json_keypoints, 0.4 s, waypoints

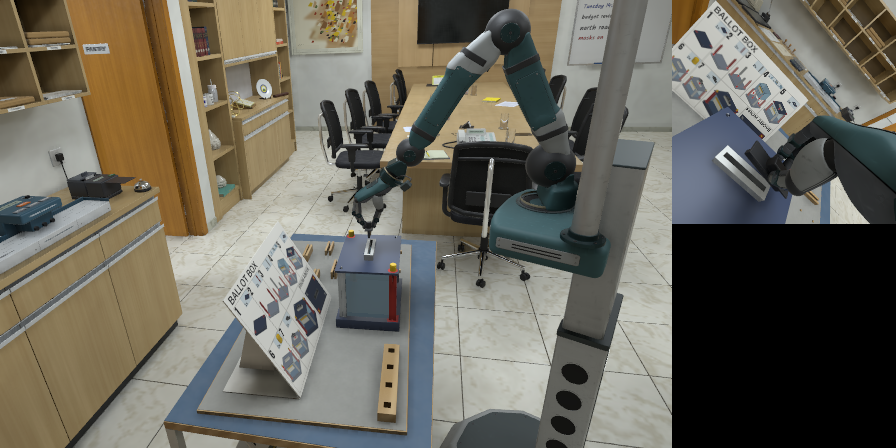R 476 205 280, 2 -3 -100, 89 46 0, 9, tips 15 34 124, 22 57 126, 4 59 125. Base. Camera -161 1187 807, 56 -72 -41, -80 -59 -4
{"arm": {"points": [474.0, 208.7, 399.4, 463.3, 198.4, 279.5, 489.2, 211.8, 279.6], "thumb": [14.5, 33.6, 124.5], "index": [21.9, 56.9, 125.9], "middle": [3.9, 58.7, 125.2]}, "base": [0.0, 0.0, 0.000]}

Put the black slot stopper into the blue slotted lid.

{"arm": {"points": [463.3, 216.6, 399.2, 455.0, 210.4, 279.2, 472.7, 219.6, 279.2], "thumb": [16.5, 44.6, 121.5], "index": [20.9, 48.9, 122.9], "middle": [3.9, 54.7, 123.2]}, "base": [0.1, 0.0, 0.000]}
